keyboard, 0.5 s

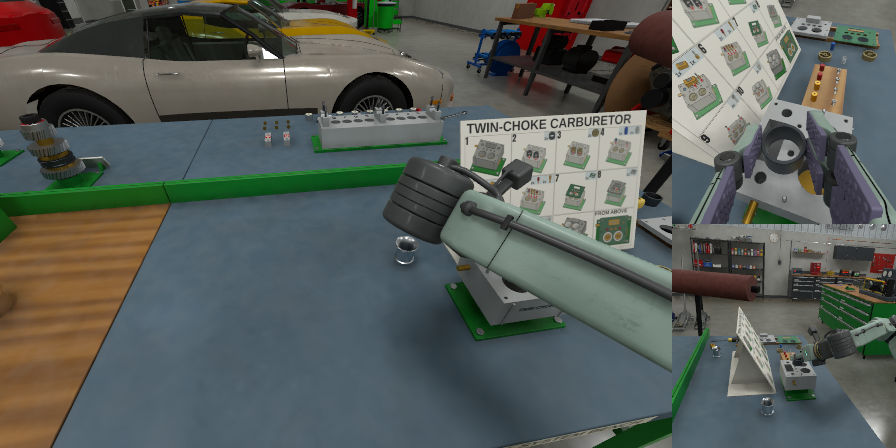R 274 299 335, 75 54 38, 45 0 -89, 39. Base. Head -15 39. Camera 1327, 0 63 77, 100 0 0

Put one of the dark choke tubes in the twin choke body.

> d49 f19 s22 e2 x5
